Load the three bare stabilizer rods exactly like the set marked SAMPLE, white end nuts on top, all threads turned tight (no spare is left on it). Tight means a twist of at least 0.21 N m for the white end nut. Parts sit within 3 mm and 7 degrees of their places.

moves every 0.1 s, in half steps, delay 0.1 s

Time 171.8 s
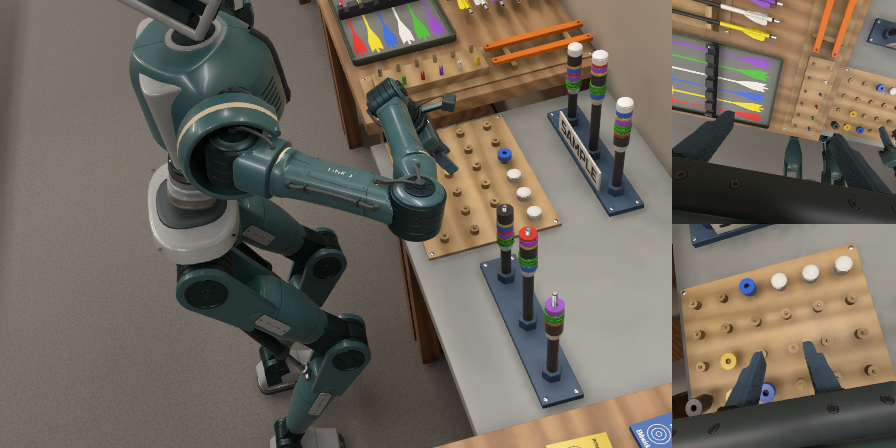C545 R508794571547588510521500402044e492741492 L504719670500600501521500402110e431682681

R489526594e510520596
R492518567
R495510540502500500500
R499504516
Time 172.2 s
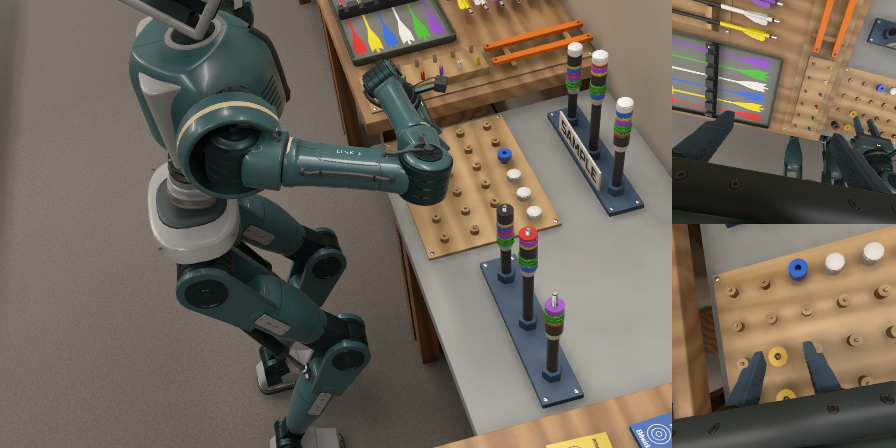C545 R506799590547588510521499402044e495745513 L504719670500600500521500402110e431682681

R501502506
R500500502
hold
R500502498
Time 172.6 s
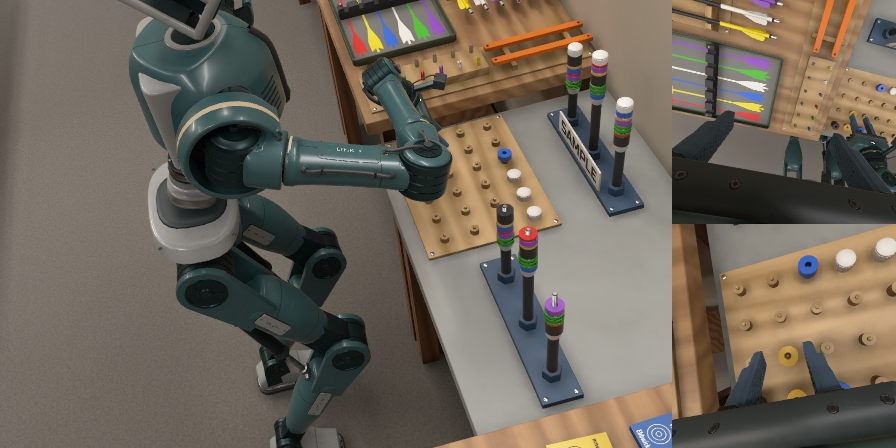C545 R505800594547588510521500402044e495746515 L504719670500600500521500402110e431682681

R500510498
R500522498
R500536500
R500544500
